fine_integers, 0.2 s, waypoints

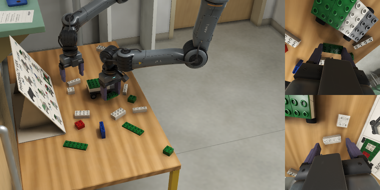R 551 -109 46, 0 0 -100, 95 30 0, 85. L 410 86 50, 0 0 -100, -94 -35 0, 63. Base. Camera 751 1492 1183, -26 -74 -62, -95 31 3
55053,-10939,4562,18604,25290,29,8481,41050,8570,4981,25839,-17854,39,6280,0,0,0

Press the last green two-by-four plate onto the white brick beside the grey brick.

55062,-10946,4566,18602,25285,29,8481,41047,7180,7681,27367,-15416,40,5003,1,16,-1
